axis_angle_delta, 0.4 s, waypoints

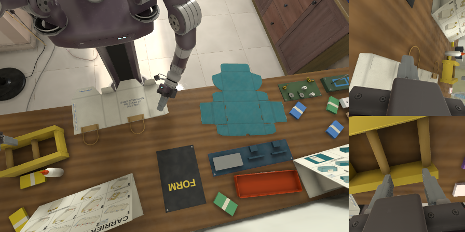R 444 -512 123, 1 0 -100, 10 -100 0, 56. L 418 170 84, 62 -54 -57, 6 -69 72, 0. Base. Camera 729 96 907, -29 15 -94, 26 96 8

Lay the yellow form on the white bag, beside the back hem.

right position: 1.1 2.4 -1.0; rotation: -0.01 -0.12 0.99 0.2
left position: 0.0 0.0 0.0; rotation: -0.46 -0.89 0.05 0.1
base: 0.0 0.0 0.0
